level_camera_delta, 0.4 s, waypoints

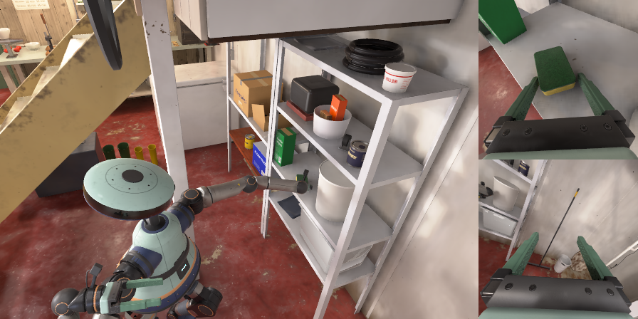R -216 767 440, 98 7 18, 19 -42 -89, 80. L 389 1144 1328, 25 58 77, 95 1 -31, 80. Camera 1938, 1 59 81, 100 -1 0

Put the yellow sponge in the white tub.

R500500500 L500500499500500500493
